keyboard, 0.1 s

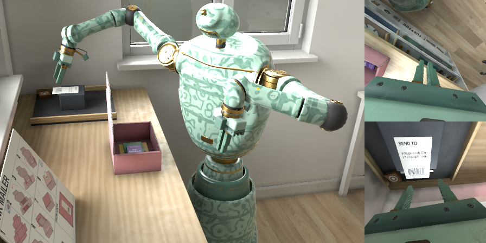R -530 690 1766, -35 92 -17, 42 -1 -91, 62. L 154 688 1194, -16 99 -2, 56 7 -82, 9. Base. Camera 839, 2 45 89, 100 -4 0

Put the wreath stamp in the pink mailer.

R> a15 f3 w15
